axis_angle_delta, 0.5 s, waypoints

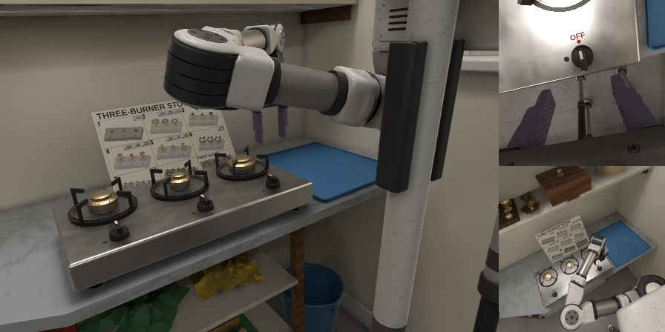R 552 85 1042, 0 0 -100, 6 -100 0, 60. Base. Camera -146 518 1269, 83 -44 -35, -48 -87 -6

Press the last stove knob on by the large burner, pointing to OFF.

done
